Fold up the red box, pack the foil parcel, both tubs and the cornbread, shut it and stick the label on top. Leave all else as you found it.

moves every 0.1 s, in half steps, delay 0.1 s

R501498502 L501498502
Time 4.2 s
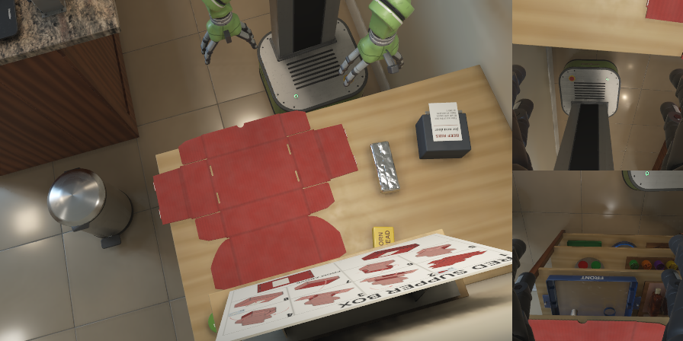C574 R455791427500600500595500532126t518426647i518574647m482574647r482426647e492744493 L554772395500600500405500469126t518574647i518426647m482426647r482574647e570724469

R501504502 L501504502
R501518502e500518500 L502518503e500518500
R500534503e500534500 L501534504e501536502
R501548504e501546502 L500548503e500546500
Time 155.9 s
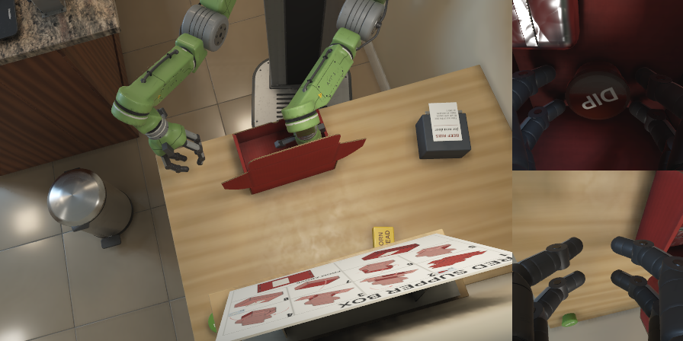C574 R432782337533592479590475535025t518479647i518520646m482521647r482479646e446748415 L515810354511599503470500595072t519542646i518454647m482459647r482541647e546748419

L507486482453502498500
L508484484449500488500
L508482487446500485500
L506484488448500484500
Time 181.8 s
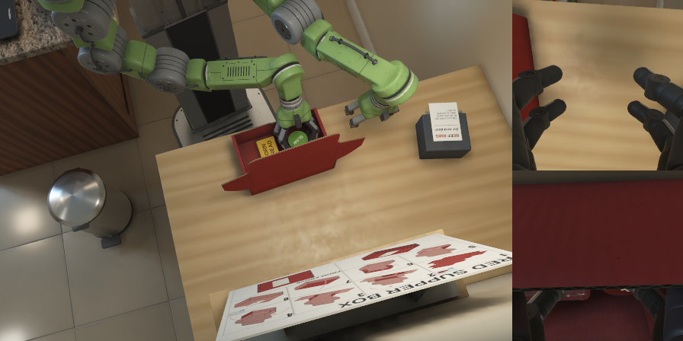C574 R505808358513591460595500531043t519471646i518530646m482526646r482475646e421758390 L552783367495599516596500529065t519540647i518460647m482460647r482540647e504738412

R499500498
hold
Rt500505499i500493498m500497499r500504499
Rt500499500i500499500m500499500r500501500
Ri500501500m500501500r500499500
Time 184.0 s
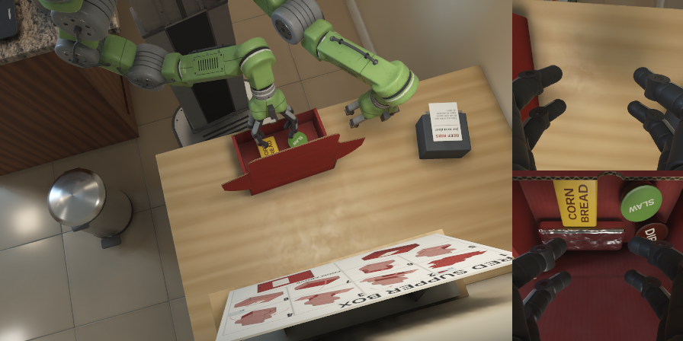C574 R487782352516591461594498535055t519465646i518536646m482535647r482464647e406753391 L552783367495599516596500529065t519540647i518460647m482460647r482540647e504738412

R386496451498494501500
R384496449498494501500
R384494449498494501500
R384494449497494500500
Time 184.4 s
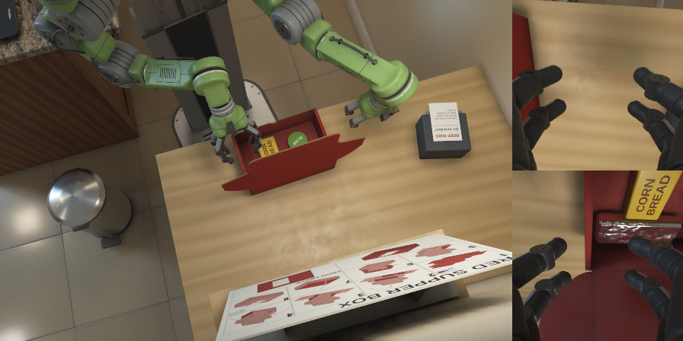C574 R463781341519591462592498540055t519465646i518536646m482535647r482464647e388755396 L552783367495599516596500530065t519540647i518460647m482460647r482540647e504738412

R384496449497494500500
R384496449497494500500
R408496461498496501500
R451498482
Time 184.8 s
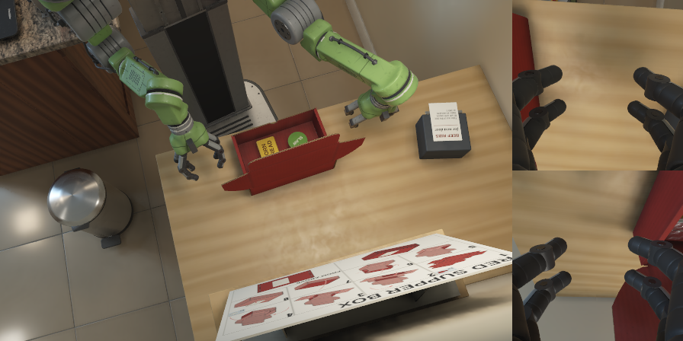C574 R440780331522590462589497545055t519465646i518536646m482535647r482464647e381755408 L552783367495599516596500530065t519540647i518460647m482460647r482540647e504738412

hold
hold
hold
hold
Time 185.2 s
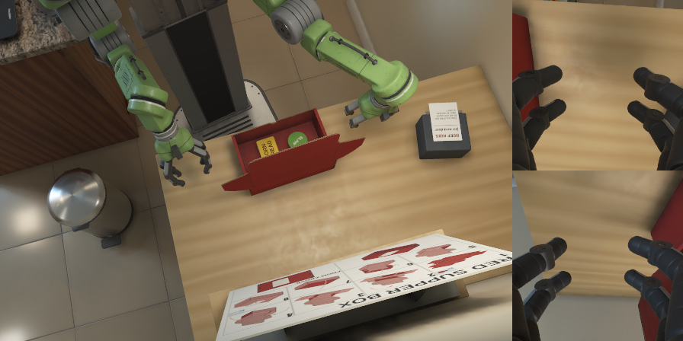C574 R434780328521590462589498545055t519465646i518536646m482535647r482464647e382755411 L552783367495599516596500529065t519540647i518460647m482460647r482540647e504738412

hold
hold
R498500501
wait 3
B498503499
B491510496
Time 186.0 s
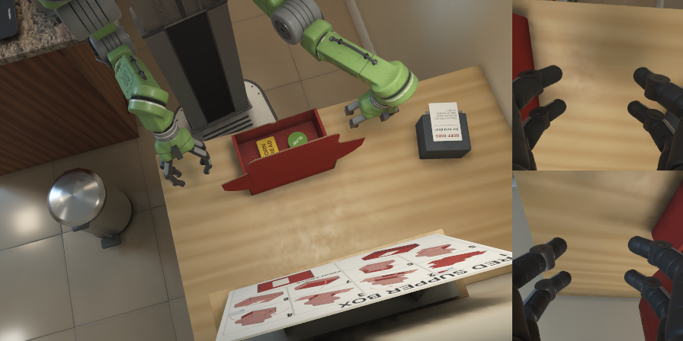C574 R434780328521590462589498545055t519465646i518536646m482535647r482464647e382755411 L552783367495599516596500529065t519540647i518460647m482460647r482540647e504738412

B481521491
B472531487
B465540484
B460545482
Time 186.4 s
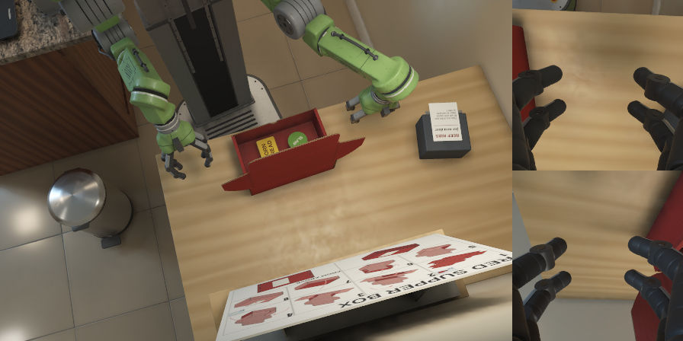C574 R435781336521590462590498543055t519465646i518536646m482535647r482464647e385755421 L553783372495598517596500527065t519540647i518460647m482460647r482540647e507738420

B458548480
B459546480
B464542482
B470534486
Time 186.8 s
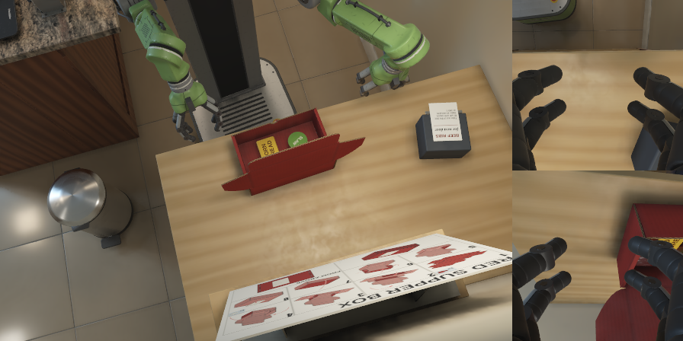C574 R441780361518590460592498538055t519465646i518536646m482535647r482464647e396755447 L562783391496599516598500522065t519540647i518460647m482460647r482540647e517738439

B478525490
B487514494
hold
hold
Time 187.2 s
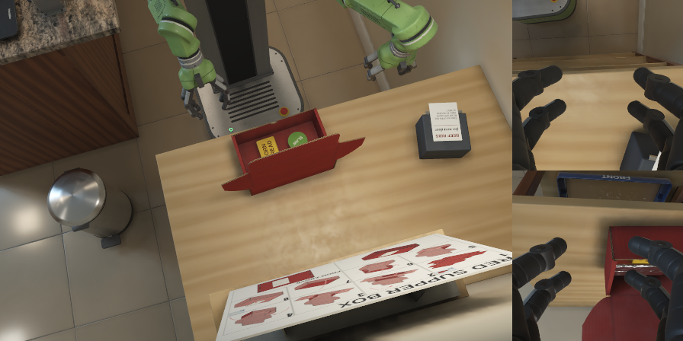C574 R445780375517590459594499535055t519465646i518536646m482535647r482464647e403755462 L566783401496599516598501519065t519540647i518460647m482460647r482540647e523738450

hold
hold
hold
hold
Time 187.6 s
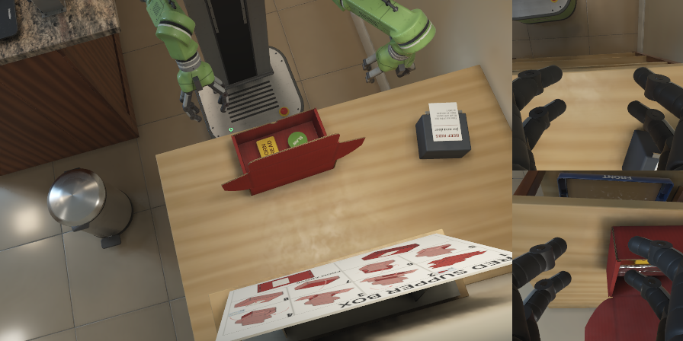C574 R444781373517590460594498535055t519465646i518536646m482535647r482464647e402755462 L565783399497598517598500519065t519540647i518460647m482460647r482540647e523738450

hold
hold
hold
hold
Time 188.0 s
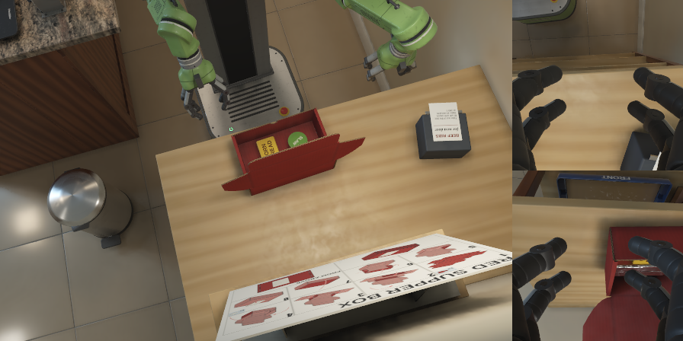C574 R445780374517590460594498535055t519465646i518536646m482535647r482464647e402755462 L566783400496599517598500519065t519540647i518460647m482460647r482540647e524738450

R518482471498480504500t500502501i500498501m500497500r500502500 L487480472496484518500t500498500i500502500m500502500r500498500
R539466446495460506500t500508501i500492501m500492500r500508500e540512423 L478462447493470538500t500492500i500508500m500508500r500492500e520460480
R553454428492450509500t500512500i500488500m500488500r500512500 L472450429490460547500t500488500i500512500m500512500r500488500
R557452420493444510500t500502499i500498499m500498499r500502499 L468448421491456554500t500488500i500512500m500512500r500488500
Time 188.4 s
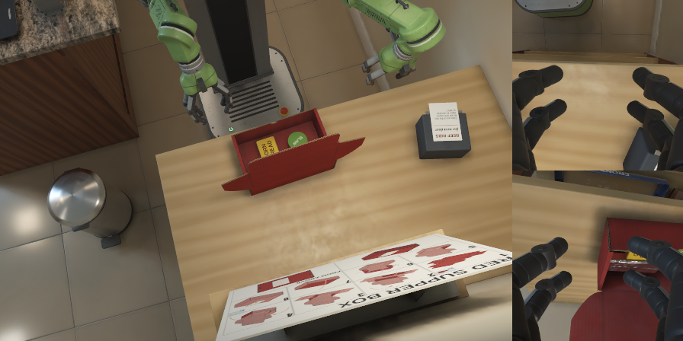C574 R448777368520590461588501548051t519467647i518534647m482533647r482466647e406756454 L563779394483598512595512529061t519538647i518461647m482462647r482538647e527731446

R552450416493440508500t500511497i500485496m500485496r500515496 L465440416490452557500t500488500i500512500m500512500r500488500e556444458
R536454415494440502500t500503500i500498500m500497500r500503500 L463440418489452558500t500496499i500506499m500506499r500494499
R516462418496440495500i500497501r500504501 L461442422490452557500t500485495i500521493m500521493r500479493e541498474
R497470420499440488500t500506499i500492499m500492499r500508499 L463446428496452558500t500497500i500503500m500503500r500497500e533518480
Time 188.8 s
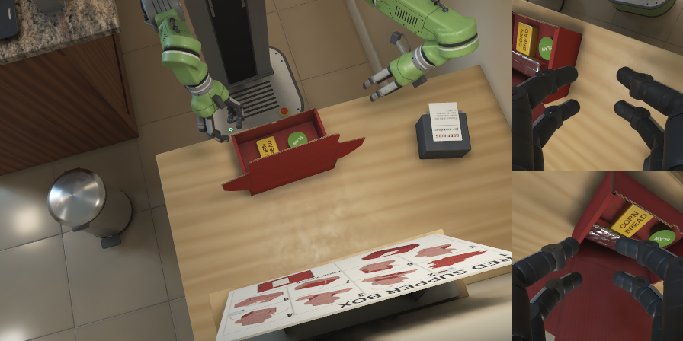C574 R460768351530590468561508579028t519478645i518522645m482521645r482479645e416753432 L555768376445584495569548554033t519524647i518475647m482475647r482524647e538719438

R482474419502442483500t500500501i500500501m500501501r500500501 L466452435505454556500t500492498i500511497m500511497r500489497e528530481
R475476416504442482500t500499500 L472460443515456556500t500484494i500522491m500522491r500478491e525530484
R474478415506442481500i500504501m500505501 L476468451523458558500t500503501i500496502m500495502r500505502
R476480415506442481500 L478472457529460558500t500508503
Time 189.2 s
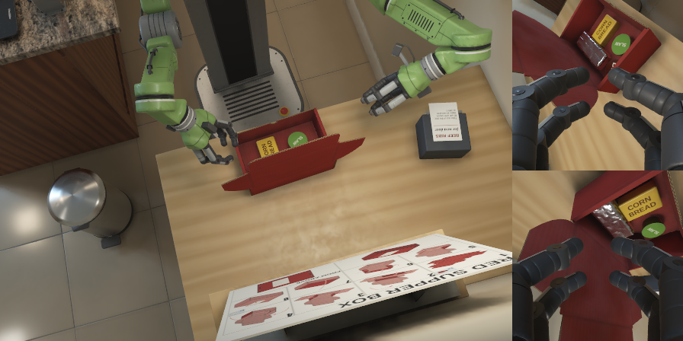C574 R458762334549586487522502598026t519479646i518521646m482520646r482480646e417745409 L548757362422557475524565572008t519513643i518489643m482489643r482510643e544723434

R478480421505444484500r500499500 L480474463528462554500m500486505
R480482430504450485500 L482478469526466548500
R483484440502458486500 L482478473524470545500
R488488464501474492500 L480478470524470549500
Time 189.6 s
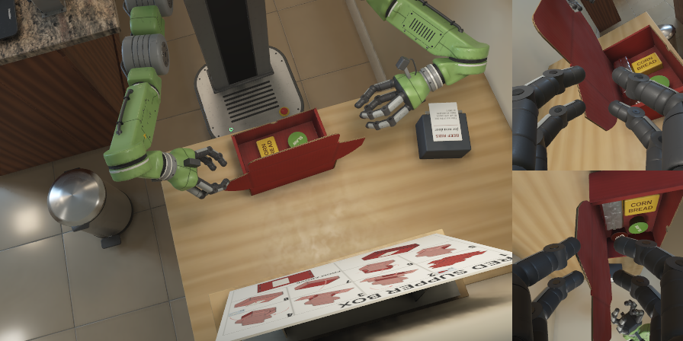C574 R455758317560579514481497598030t519477646i518523646m482523647r482477647e414728384 L544752352413531461480549585025t519521646i518480646m482480646r482520646e545724433

R494494489500490497500 L478476467528466554500
L476474465529462556500
L478472467531462554500
L483480478520474537500
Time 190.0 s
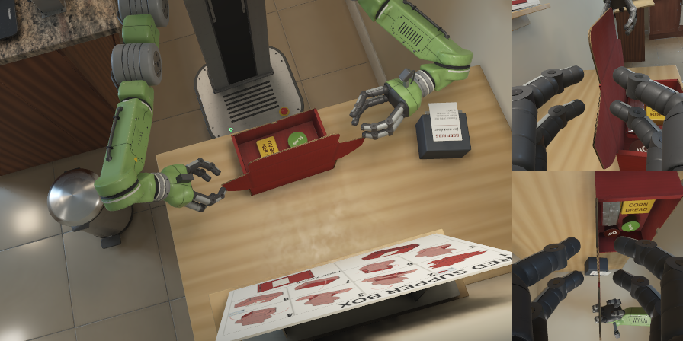C574 R453756312561576522469497595030t519477646i518523646m482523647r482477647e413721375 L540746344417509445447518583026t519521646i518479647m482480646r482521647e541728436

Re502484496 L493490490508488517500e486558511
hold
L501502502498500501500
hold
